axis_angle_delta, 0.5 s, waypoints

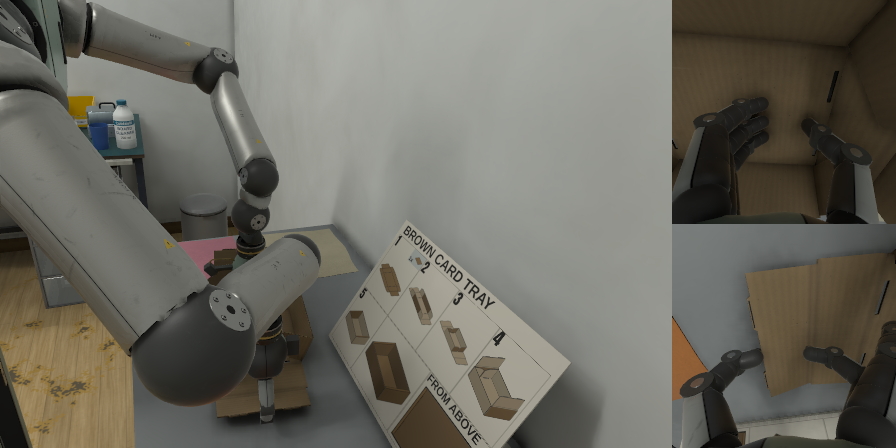R 369 -228 25, 0 -1 -100, 19 98 0, 41, tips 0 -31 129, 23 102 129, 0 28 130, -23 103 129. L 417 29 20, 1 0 -100, 19 98 0, 37, tips 0 29 144, 23 -26 146, 0 -25 146, -23 -25 146. Base. Camera 202 -793 670, 39 80 -45, 91 -41 8

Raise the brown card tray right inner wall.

right position: 0.2 0.9 0.6; rotation: -0.97 0.19 0.16 2.2; gripper: 2.5; thumb: 0.0 1.3 -0.5; index: 0.0 0.0 0.0; middle: 0.0 -0.1 0.0; ring: 0.0 0.0 0.0
left position: -0.1 0.1 -1.2; rotation: -0.93 0.33 0.14 0.2; gripper: 3.9; thumb: 0.0 0.1 0.1; index: 0.0 0.0 0.1; middle: 0.0 -0.1 0.1; ring: 0.0 -0.3 0.1
base: 0.0 0.0 0.0
